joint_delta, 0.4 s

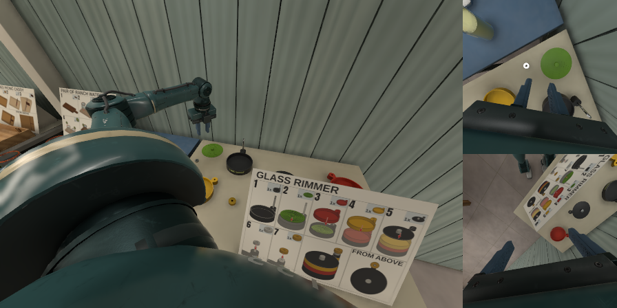R joints 141 7 -124 61 -35 98 -138, 478 -61 1342, 0 0 -100, 0 100 0, 110. L joints 35 84 -35 80 76 -88 -102, 383 622 1018, -1 16 -99, 99 -10 -2, 33. Torso joints 482. Base. Head 50 41. Camera 84 64 1418, 49 57 -66, 76 -65 0

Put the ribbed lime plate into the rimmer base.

L546335477282377592243500 B500500500
